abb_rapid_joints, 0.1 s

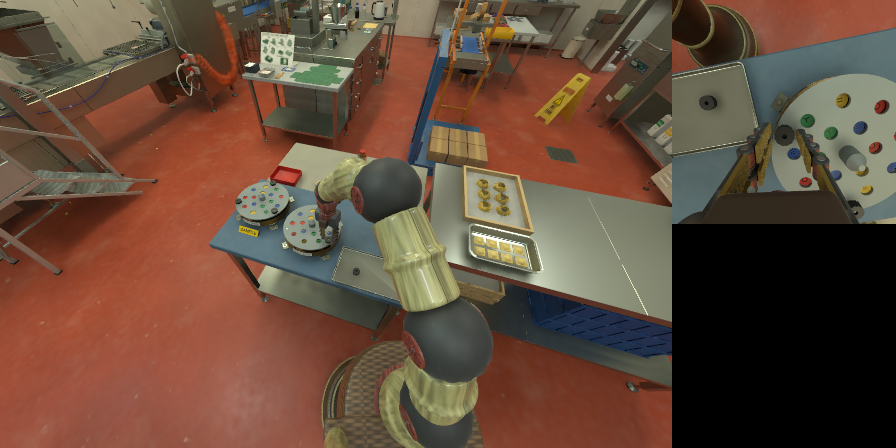R joints -20 24 31 82 0 42 -132, 610 209 954, 0 0 -100, 47 88 0, 40. Torso joints 280. Camera 54 193 1764, 61 -2 -79, -2 -100 0
MoveAbsJ [-19.7,24.0,30.9,82.4,0.1,42.2,-132.4], vmax, fine, tool0;
g_MoveTo 39.9;
Set_torso [280.0];

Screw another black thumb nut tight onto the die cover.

MoveAbsJ [-19.8,23.7,31.0,82.6,-0.3,41.7,-158.4], vmax, fine, tool0;
g_MoveTo 19.9;
